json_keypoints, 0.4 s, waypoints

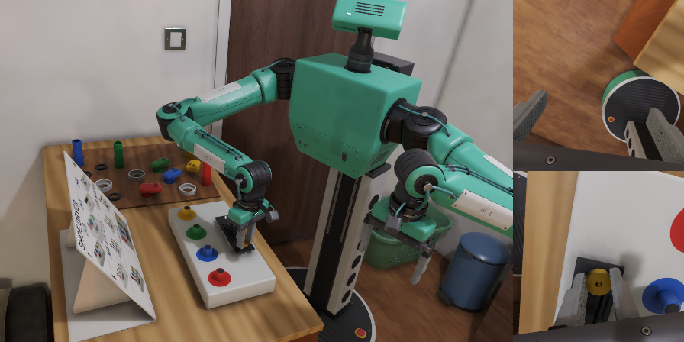R 477 20 98, -1 -2 -100, 100 6 -1, 25. L 453 398 280, 0 0 -100, 0 -100 0, 110. Base. Camera 1152 627 833, -65 -58 -49, -70 70 11
{"right": {"points": [477.9, 21.9, 217.8, 454.7, 18.6, 98.0, 499.7, 21.3, 97.7]}, "left": {"points": [453.9, 398.0, 400.3, 453.4, 333.4, 280.0, 453.5, 463.4, 280.5]}, "base": [0.0, 0.0, 0.000]}

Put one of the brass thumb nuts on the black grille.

{"right": {"points": [477.1, 22.3, 213.3, 465.3, 19.8, 93.4, 486.7, 20.9, 93.2]}, "left": {"points": [453.7, 397.8, 400.4, 453.6, 332.7, 280.5, 453.6, 462.7, 280.4]}, "base": [0.0, 0.2, 0.001]}
